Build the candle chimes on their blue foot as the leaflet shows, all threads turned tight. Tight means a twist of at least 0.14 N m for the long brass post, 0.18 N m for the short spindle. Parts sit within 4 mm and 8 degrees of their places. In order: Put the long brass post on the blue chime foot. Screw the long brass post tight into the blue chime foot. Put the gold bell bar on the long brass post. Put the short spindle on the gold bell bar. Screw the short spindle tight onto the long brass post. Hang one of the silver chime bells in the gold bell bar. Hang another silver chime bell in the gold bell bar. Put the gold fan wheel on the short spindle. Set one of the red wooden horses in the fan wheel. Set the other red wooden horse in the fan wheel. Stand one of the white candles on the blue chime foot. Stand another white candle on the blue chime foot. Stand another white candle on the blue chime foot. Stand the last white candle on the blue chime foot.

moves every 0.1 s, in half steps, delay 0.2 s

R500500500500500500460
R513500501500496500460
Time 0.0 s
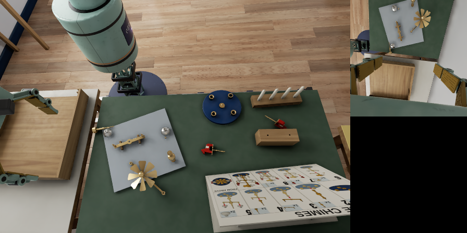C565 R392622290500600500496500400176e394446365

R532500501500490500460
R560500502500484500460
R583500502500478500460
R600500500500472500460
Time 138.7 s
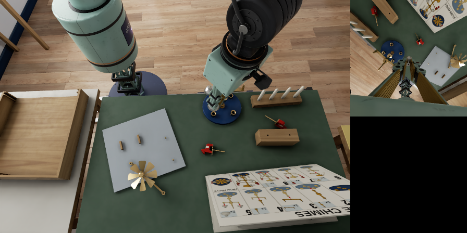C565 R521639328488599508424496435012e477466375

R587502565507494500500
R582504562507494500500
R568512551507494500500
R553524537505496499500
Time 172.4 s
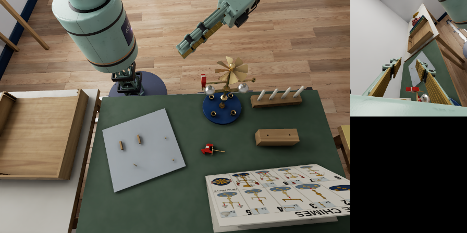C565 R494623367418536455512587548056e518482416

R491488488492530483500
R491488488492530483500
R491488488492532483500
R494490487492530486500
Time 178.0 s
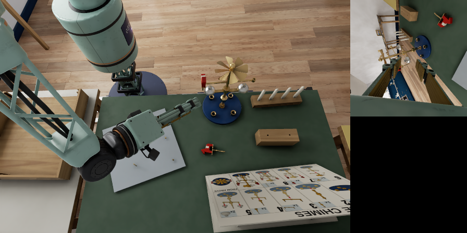C565 R494650324572542555445583509056e425503315

R501524487521530508500
R502524485521530508500
R502524485521530508500
R502524485521530508500
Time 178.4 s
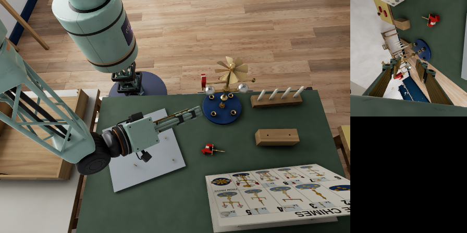C565 R494655321581539545445576534056e421508311

R501522487519528507500
R501522487519528507500
R502524485522530506500
R504526486522530506500
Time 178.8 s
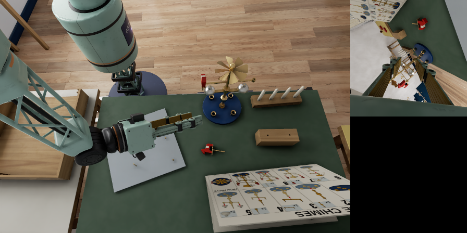C565 R495660317587537532451565557056e418513309

R502526485522528506500
R502526485524528507500
R502526485524528507500
R504526486521528508500
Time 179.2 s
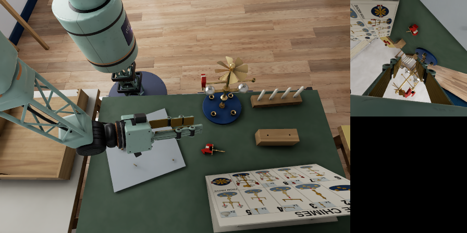C565 R496666314591537519463551577056e417518306

R502526485521528508500
R502528485524528507500
R503530483523528509500
R503530483521528508500
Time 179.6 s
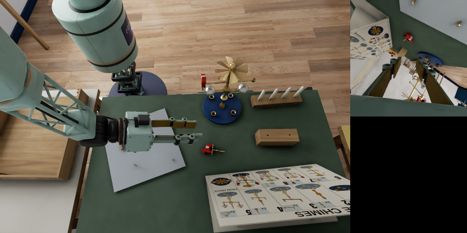C565 R496672311592539507479534591056e419521305

R502528485521530508500
R502530482521530508500
R503528483522530506500
R505528484520530505500
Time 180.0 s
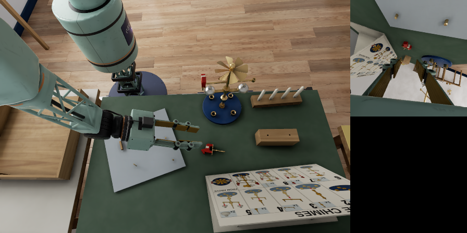C565 R497678307590544494498517599056e423524305

R517532484516526505500
R528534484511520505500
R534528486
R530518490500504500500
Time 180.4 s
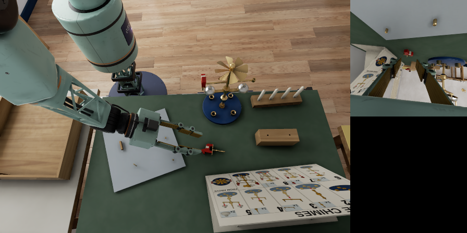C565 R499685304586548484517503598056e431528305

R516508496
R504502500
hold
hold
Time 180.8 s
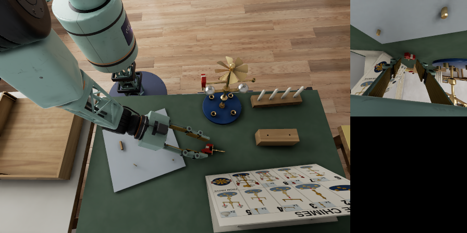C565 R504689302586548482520501598056e435530305

R512506500502500501500
R522512499
R525514497501502503500
R524512496
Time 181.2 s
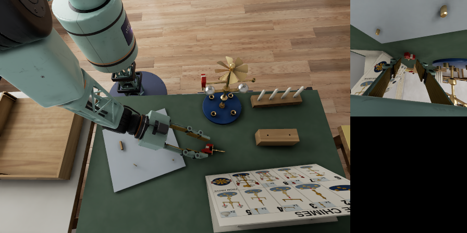C565 R506689302585549482520501598056e438531305

R521512496
R516512496
R508504498
hold
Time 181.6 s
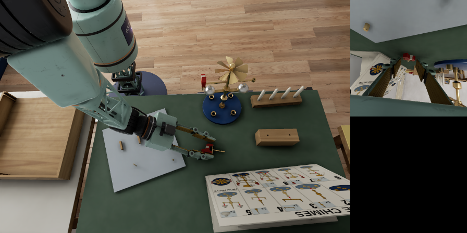C565 R511692301585550482521501598056e443533306

hold
R500500500500500500476
hold
hold
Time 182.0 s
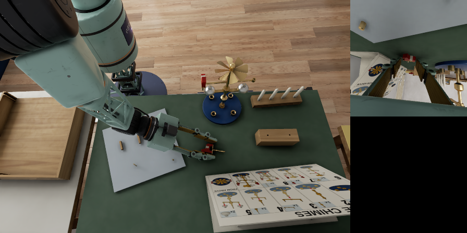C565 R511693301585550481521501598056e443533306

hold
hold
hold
hold
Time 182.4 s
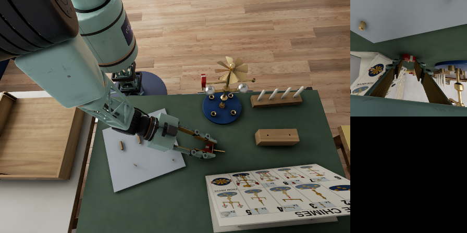C565 R511693301585550481521501598043e443533306

hold
R500480500
R502456501499498502500
R505438503493492503500
R511436502487486506500
R518456502481480507500
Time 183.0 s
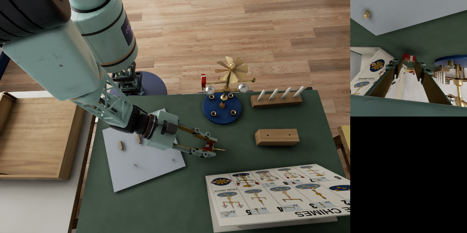C565 R512684301585550482519504598043e443524309

R521478504476476509500
R522492502474476508500
R521492504474476508500
R521490504474476508500
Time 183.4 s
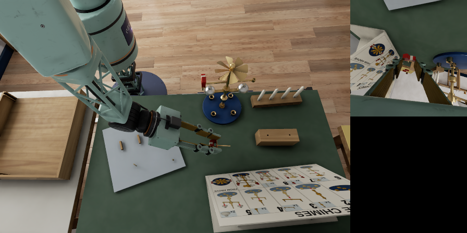C565 R516678302584553487502521598043e445515314

R521490504474476508500
R520490503474476508500
R521492504474474508500
R521492504476474509500
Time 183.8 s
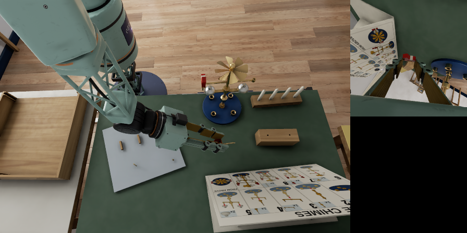C565 R521676302583556492482540590043e448511317

R521490504475474506500
R520490503475476506500
R520490503475476506500
R520492505474476508500
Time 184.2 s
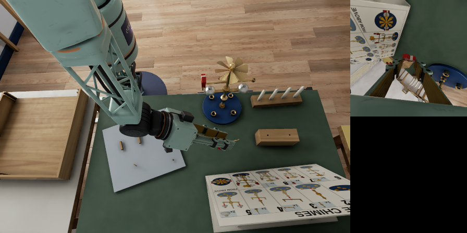C565 R525674303581559497463554575043e451507321

R521492504474476508500
R520490503474474508500
R520490503475474506500
R520490503475474506500
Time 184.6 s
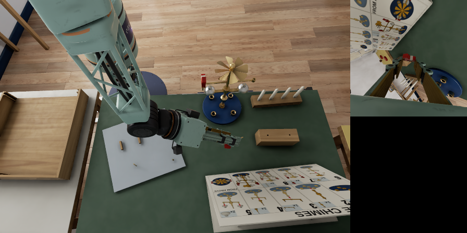C565 R530672304578563501447565554043e455503325

R521492504474474505500
R520490503474474505500
R521490504475476506500
R520492505475474506500
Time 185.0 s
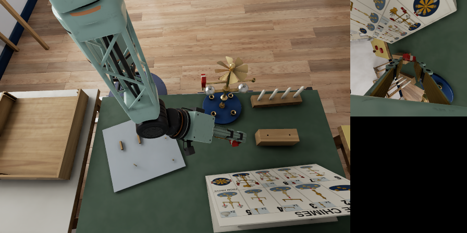C565 R534670305575566503436571529043e458500328

R518492504475474506500
R520492503476474504500
R521490504476474504500
R520490503475474506500
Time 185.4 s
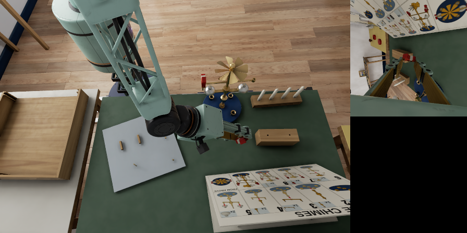C565 R539668305571570505430571502043e462497332

R520490503474474505500
R520492503474474505500
R520492503476474504500
R520490503476474504500
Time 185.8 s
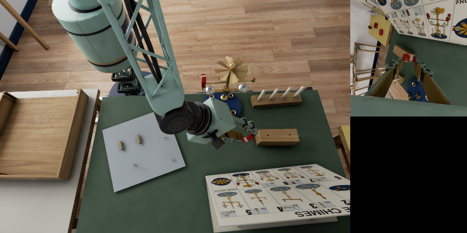C565 R543666306567574506430566473043e465493337

R520490503476474504500
R521492504475474506500
R520490503475472506500
R520490503476472504500
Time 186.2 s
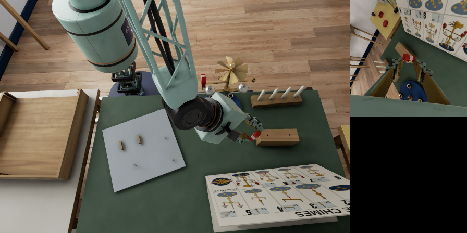C565 R547664307564577505436557448043e469491341

R521492504476474504500
R520492503476474504500
R520490503476472504500
R520490503476472504500
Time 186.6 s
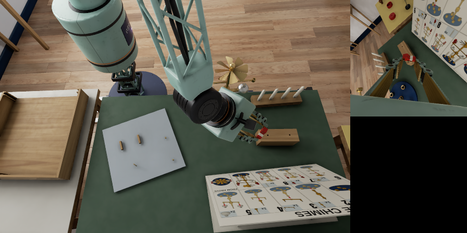C565 R552663307560580504448543426043e472488345

R521492504476474504500
R520492503475474506500
R521490504477472507500
R518492504477472507500
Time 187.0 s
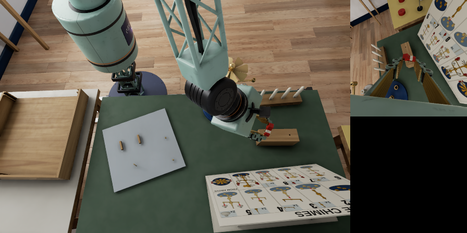C565 R556661308556583502464526410043e475486350

R520492503478472505500
R520490503478472505500
R520494503480474506500
R515512502484480504500
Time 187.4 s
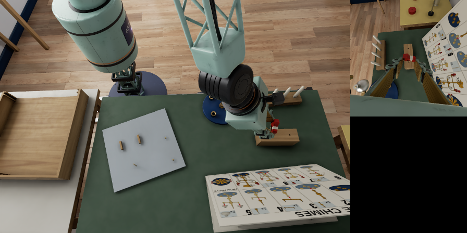C565 R561659309552585500484509402043e479484354

R511530502489486503500
R505536499
R500530500
R500518500498500499500
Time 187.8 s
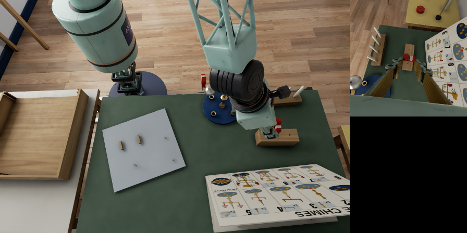C565 R563664309550587498496500400043e483488355

hold
hold
hold
hold
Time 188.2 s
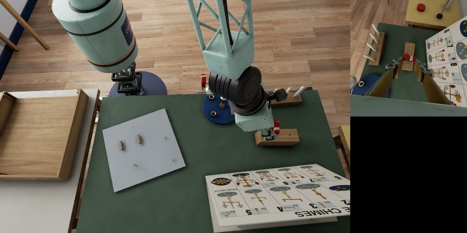C565 R563666309550586497496499400043e484489354

R498504499502498501500
R498510499503496502500
R498516499503498502500
R498520499
R500528500
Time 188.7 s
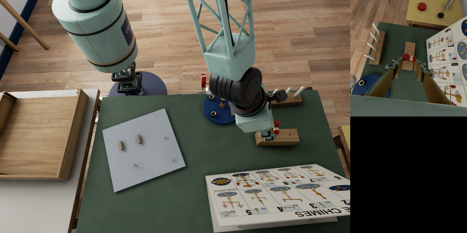C565 R563667309549587500497501400043e484491352

R500534500
R500536500
R500536500
R500530500
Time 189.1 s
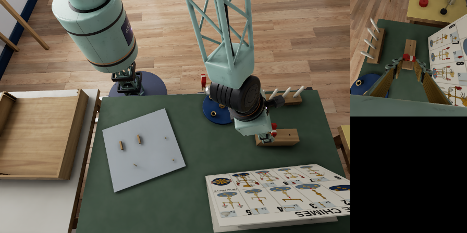C565 R563674309549587500497501400043e486496350

R500524500
hold
hold
R499506502
